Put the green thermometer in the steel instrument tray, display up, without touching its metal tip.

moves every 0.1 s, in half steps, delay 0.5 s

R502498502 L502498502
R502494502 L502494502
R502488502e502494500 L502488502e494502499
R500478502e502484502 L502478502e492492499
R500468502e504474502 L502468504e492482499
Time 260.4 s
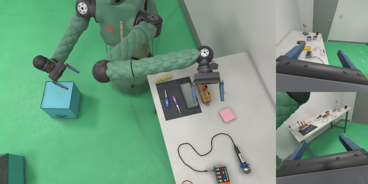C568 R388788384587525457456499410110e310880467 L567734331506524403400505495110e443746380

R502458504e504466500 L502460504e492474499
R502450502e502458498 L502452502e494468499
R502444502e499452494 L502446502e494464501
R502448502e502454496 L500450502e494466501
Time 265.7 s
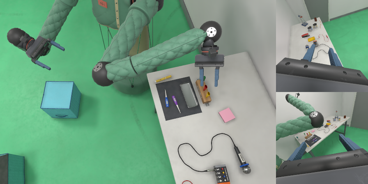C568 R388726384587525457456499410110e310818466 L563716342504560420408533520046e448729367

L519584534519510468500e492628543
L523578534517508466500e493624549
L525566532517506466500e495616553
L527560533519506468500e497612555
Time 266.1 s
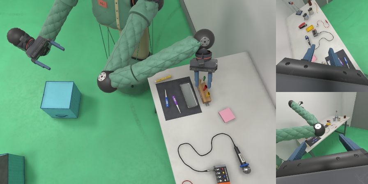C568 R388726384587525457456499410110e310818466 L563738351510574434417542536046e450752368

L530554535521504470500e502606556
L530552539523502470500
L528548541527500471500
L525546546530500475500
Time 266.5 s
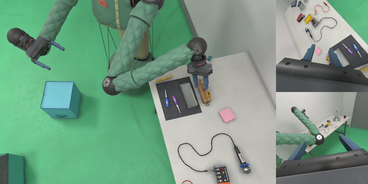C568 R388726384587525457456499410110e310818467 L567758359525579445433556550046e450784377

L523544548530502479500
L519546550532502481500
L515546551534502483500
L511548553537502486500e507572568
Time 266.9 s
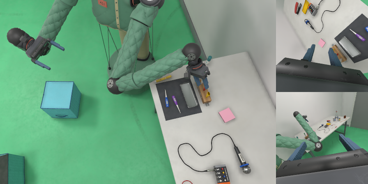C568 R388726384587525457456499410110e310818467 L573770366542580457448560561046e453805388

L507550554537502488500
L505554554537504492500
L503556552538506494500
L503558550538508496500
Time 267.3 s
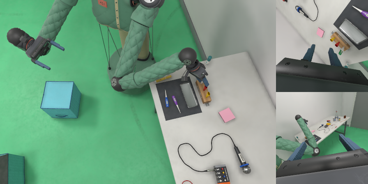C568 R388726384587525457456499410110e310818467 L577778374553580473457553573046e455816396

L504554544536510494500
L510548539533512491500e517562589
L515540535531510489500e544576600
L519528526523508488500e562572594
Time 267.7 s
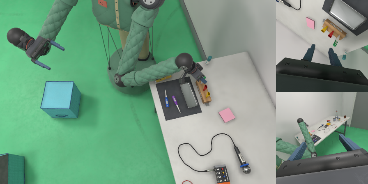C568 R388726384587525457456499410110e310818467 L578791387560580495463533587046e457833414

L516520519517508490500e549552574
L513514513513506493500e527530548
L509506507508502495500
hold
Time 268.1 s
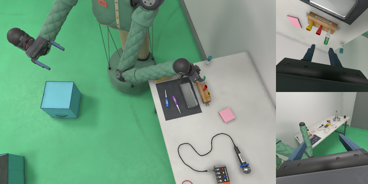C568 R388726384587525457456499410110e310818467 L579801395564576509471513595046e458842426

hold
hold
hold
hold
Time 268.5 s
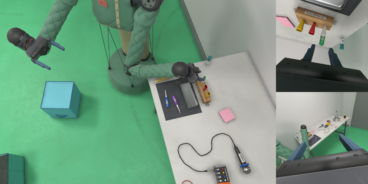C568 R388726384587525457456499410110e310818467 L582806399570569516476501597046e468853442

L502498502
L504496504
hold
L502498502
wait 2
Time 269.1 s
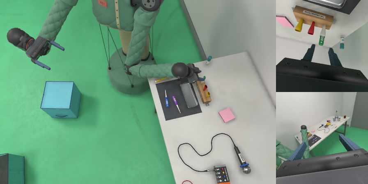C568 R388726384587525457456499410110e310818467 L582806399571568517476500597046e469854443

R502496502 L502498502
R502488502e502492500 L502490502e498490502
R502472502e502476500 L502474502e498474502
R502454504e502460498 L502458502e498458498
R502444504e501452494 L502446502e499452492
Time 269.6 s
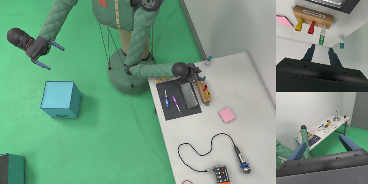C568 R388726384587525457456499410110e310818467 L582806399571568517476500597046e469854443

R502446502e501452494 L502446502e499452492
R502450502e502456496 L502452502e498454496
R502454502e502458498 L502456502e496456500
R502456502e502460500 L502458502e496456500
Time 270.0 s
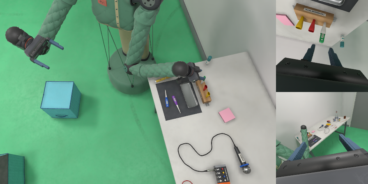C568 R388722384587525457456499410110e310815466 L582802399571568517476500597046e469852443

R502456502e502460500 L502458502e496456500
R502462502e504466504 L500464502e495458507
R504478502e507478507 L500478502e493470511
L502492502
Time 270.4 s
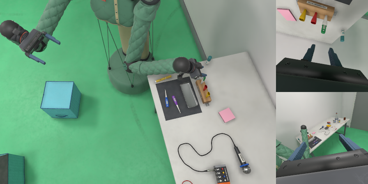C568 R388710384587525457456499410110e310803466 L582791399571568517476500597046e470840442

hold
hold
hold
R502496504 L502500502
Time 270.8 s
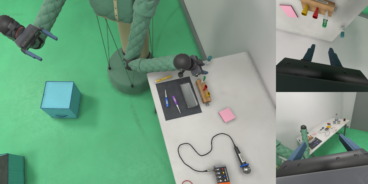C568 R388703384587525457456499410110e310795467 L582784399571568517476500597046e469832443

L504514502e516514525
L508532501e541530552
L512556503e560542582
L514574503e547536590
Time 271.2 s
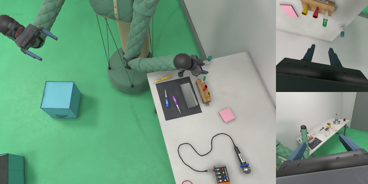C568 R388703384587525457456499410110e310795467 L582784399571568517476500597046e469832443

L516584502500502500500e535528587
L514584501e530522579
L514576501e522514564
L512562501e523510552
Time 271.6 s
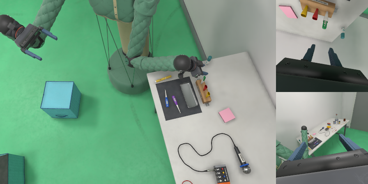C568 R388703384587525457456499410110e310795467 L583788399571568517476500597046e473835449

L508552501e518506540
L508542503e509504529
R502496502 L506528501e510502517
L504518502e520504516
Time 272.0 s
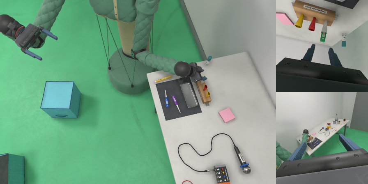C568 R388703384587525457456499410110e310796467 L586806399572568517477500597046e482841468

Le517504508
hold
hold
L502498502500500502460
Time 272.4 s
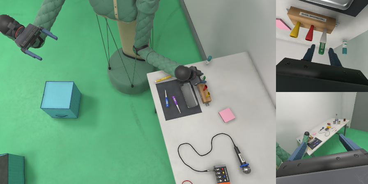C568 R388703384587525457456499410110e310795467 L588816399571568517477500597046e486843478

L502498502500500502460
L502498502500500500460
hold
L500500502
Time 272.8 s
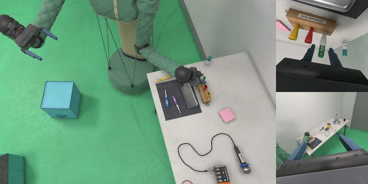C568 R388703384587525457456499410110e310795467 L588818399571568517477500597046e489844481

hold
hold
L502498502500500500467
hold
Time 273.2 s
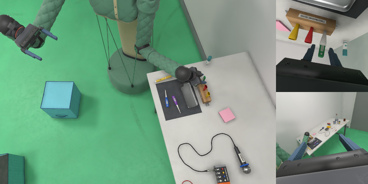C568 R388703384587525457456499410110e310795467 L588818399571568517477500597046e489844480

hold
hold
hold
hold
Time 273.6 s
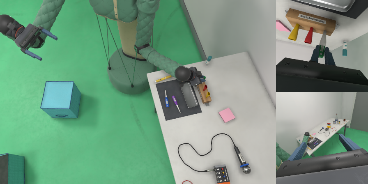C568 R388703384587525457456499410110e310795467 L588818399571568517477500597018e488844480

hold
L500486500
L500472500
L502452502
L502436502e495492446
L502424502e476486424
L502416502500500500500e463480407
L502424502e463478409
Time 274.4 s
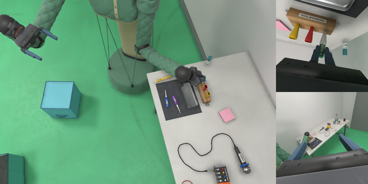C568 R388703384587525457456499410110e310795467 L588816399571568517477500597018e489844480

L500430502e461474413
L500450502e465476431
L502466504e471480453
L504484502e484490475
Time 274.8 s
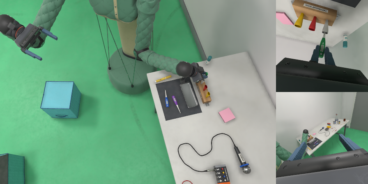C568 R388703384587525457456499410110e310795467 L588803399571568516477500597018e487842470

L502494502
hold
hold
L502496500494496501500
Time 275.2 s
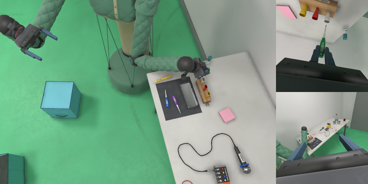C568 R388703384587525457456499410110e310795467 L588791399571569516477500597018e480837453

L502492500488490503500
L502490500482484504500
L504488498476480504500
L508484495472478505500
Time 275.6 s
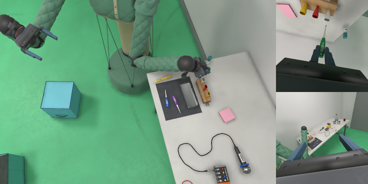C568 R388703384587525457456499410110e310795467 L588789399571568517477500597018e478836450

L512484495470478505500
L517484492468478503500e493478452
L521484490466480501500e496478456
L525484486464482502500e495476454
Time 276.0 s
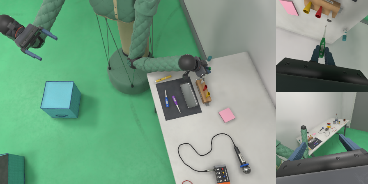C568 R388703384587525457456499410110e310795467 L588788399569571516469509595018e477835446

L525486484464486504500e494476456
L524488480462488504500e494474456
L524490478462488506500e492474459
L522492478463490508500
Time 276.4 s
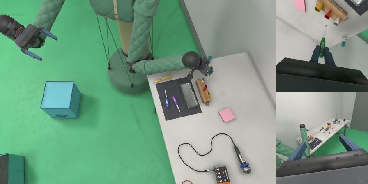C568 R388703384587525457456499410110e310795467 L591785397564576510454528584018e475830435

L520492474463492508500
L516496474463494510500
L509500473463494514500
L504510476464496518500
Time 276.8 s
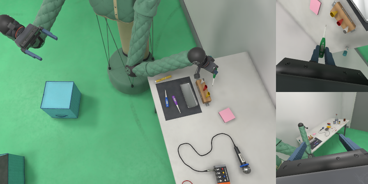C568 R388703384587525457456499410110e310795467 L595783393562578496445547569018e475825425

L496522478466496519500e471474475
L488536481468496521500
L480546484470496523500
L471558489471496527500
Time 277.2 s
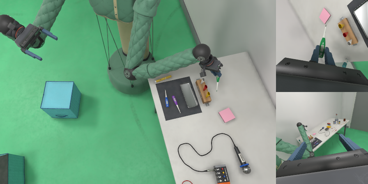C568 R388703384587525457456499410110e310795467 L599782386556579475436560548018e473817414

L463566494473494529500
L456572498475492531500
L450578503477492530500e435478514
L444582507481490532500e435480518
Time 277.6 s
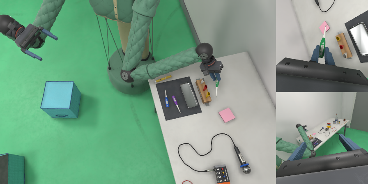C568 R388703384587525457456499410110e310795467 L598788382547579460427560534018e469813410

L441584512483488534500e434476519
L441580516483486534500e433450493
L442578520485484534500e437428468
L446572523487482531500e449414447
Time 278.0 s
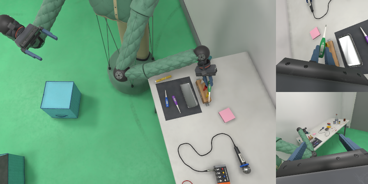C568 R388703384587525457456499410110e310795467 L589803380532578446415549519018e458808409

L452566525489480531500e461426454
L460554524491480527500e473446471
L468546523492480525500e483450470
L482532518494484519500e494452464
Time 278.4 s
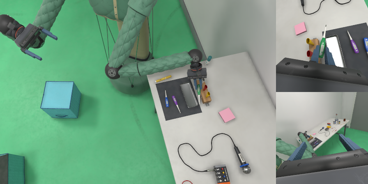C568 R388703384587525457456499410110e310795467 L577820383519576438404529505018e446802411

L491522509497488512500e501456466
L498510502499494506500e500474480
L500502502e497486492
Le494494501
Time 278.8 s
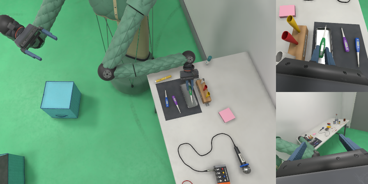C568 R388703384587525457456499410110e310795467 L566834388513573433401506488018e438786400

L502498502
L502500502
L502504502
L502508502
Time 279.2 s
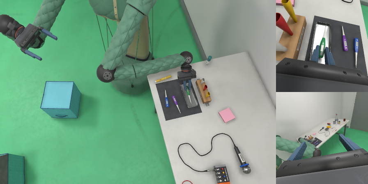C568 R388703384587525457456499410110e310795467 L565838389512573433402500482018e439781396

L502508500
L502508500
L502508502
L502508502
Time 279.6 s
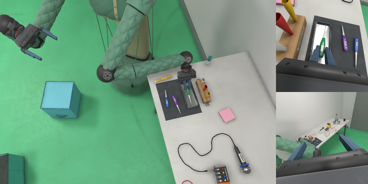C568 R388703384587525457456499410110e310795467 L565838389512573433402500482018e439781396

L502508502
L502506502
L502504502
L502504500
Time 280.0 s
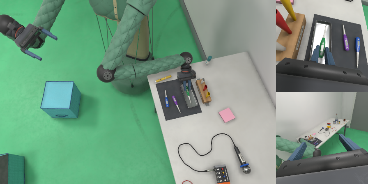C568 R388703384587525457456499410110e310795467 L565840389512573433402500482018e439782396

L502506500
L502498502
hold
hold
